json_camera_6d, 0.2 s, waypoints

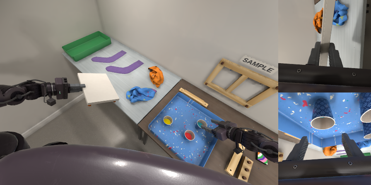R 412 189 658, -30 -7 95, -90 36 -26, 71. L -314 -27 616, 77 -9 63, -41 69 60, 17. Base. Camera 766, 0 -57 -82
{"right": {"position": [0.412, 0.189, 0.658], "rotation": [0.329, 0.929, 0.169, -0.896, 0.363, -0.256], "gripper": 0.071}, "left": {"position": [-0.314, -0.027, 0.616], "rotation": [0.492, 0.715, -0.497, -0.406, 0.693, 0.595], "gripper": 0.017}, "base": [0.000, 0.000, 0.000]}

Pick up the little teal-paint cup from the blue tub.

{"right": {"position": [0.411, 0.200, 0.681], "rotation": [0.331, 0.928, 0.169, -0.895, 0.366, -0.255], "gripper": 0.071}, "left": {"position": [-0.314, -0.027, 0.616], "rotation": [0.492, 0.712, -0.501, -0.404, 0.696, 0.593], "gripper": 0.000}, "base": [0.000, 0.001, 0.000]}
